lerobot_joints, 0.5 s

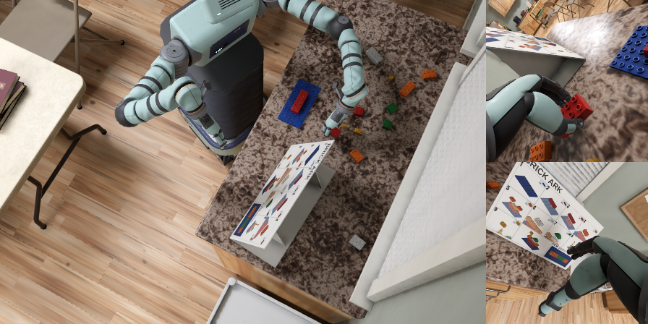R joints 108 90 -43 103 139 -126 85, 476 -314 292, 0 0 -100, 100 0 0, 81, tips 13 -10 103, 18 89 104, 3 90 105. L joints 95 42 -57 63 131 -87 -14, 640 71 56, 1 1 -100, -21 98 1, 26, tips 13 -19 104, 18 -58 105, 3 -58 105. Torso joints 165. Base. Camera 1076 -580 1870, -28 17 -95, 62 78 -5
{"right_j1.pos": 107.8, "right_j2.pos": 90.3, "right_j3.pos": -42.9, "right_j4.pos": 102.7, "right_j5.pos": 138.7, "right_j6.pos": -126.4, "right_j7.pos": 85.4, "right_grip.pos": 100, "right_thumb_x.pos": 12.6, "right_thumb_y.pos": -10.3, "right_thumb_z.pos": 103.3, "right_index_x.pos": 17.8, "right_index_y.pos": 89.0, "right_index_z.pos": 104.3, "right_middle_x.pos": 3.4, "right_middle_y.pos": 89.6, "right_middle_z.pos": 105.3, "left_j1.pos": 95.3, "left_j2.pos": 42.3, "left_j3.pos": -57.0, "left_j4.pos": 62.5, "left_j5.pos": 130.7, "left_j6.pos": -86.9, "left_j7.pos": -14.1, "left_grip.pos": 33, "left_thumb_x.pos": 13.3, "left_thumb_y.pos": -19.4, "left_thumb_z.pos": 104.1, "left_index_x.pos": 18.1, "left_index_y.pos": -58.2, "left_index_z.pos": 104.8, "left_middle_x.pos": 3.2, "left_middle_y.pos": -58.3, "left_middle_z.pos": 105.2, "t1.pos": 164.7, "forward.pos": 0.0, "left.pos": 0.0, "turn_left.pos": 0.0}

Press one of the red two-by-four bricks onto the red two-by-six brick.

{"right_j1.pos": 107.7, "right_j2.pos": 90.3, "right_j3.pos": -42.9, "right_j4.pos": 102.7, "right_j5.pos": 138.7, "right_j6.pos": -126.5, "right_j7.pos": 85.4, "right_grip.pos": 100, "right_thumb_x.pos": 12.6, "right_thumb_y.pos": -10.3, "right_thumb_z.pos": 103.3, "right_index_x.pos": 17.8, "right_index_y.pos": 89.0, "right_index_z.pos": 104.3, "right_middle_x.pos": 3.4, "right_middle_y.pos": 89.6, "right_middle_z.pos": 105.3, "left_j1.pos": 95.5, "left_j2.pos": 55.3, "left_j3.pos": -63.1, "left_j4.pos": 90.5, "left_j5.pos": 112.9, "left_j6.pos": -72.4, "left_j7.pos": 21.0, "left_grip.pos": 14, "left_thumb_x.pos": 14.1, "left_thumb_y.pos": -38.1, "left_thumb_z.pos": 98.2, "left_index_x.pos": 17.6, "left_index_y.pos": -46.4, "left_index_z.pos": 101.7, "left_middle_x.pos": 3.4, "left_middle_y.pos": -50.7, "left_middle_z.pos": 102.9, "t1.pos": 164.8, "forward.pos": -0.1, "left.pos": 0.1, "turn_left.pos": 0.0}
